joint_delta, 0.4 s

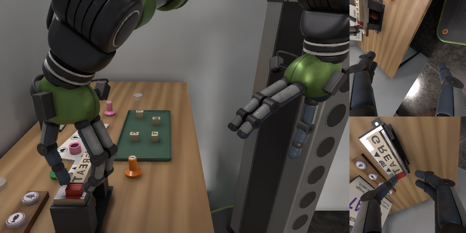R joints -48 23 60 -34 -78 -82, 482 158 120, 0 18 -98, -74 66 12, 37, tips 0 -30 148, 12 23 147, -12 23 147. L joints 1 -52 130 0 -87 -1, 189 223 156, 51 0 -86, -86 0 -51, 126, tips 0 75 145, 12 -74 147, -12 -74 147. Torso joints 814. Base. Camera 476 485 370, -36 -82 -44, -92 40 2

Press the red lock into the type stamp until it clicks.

R518515450499540505494t500506497i500500500m500500499 L502500499500501499500
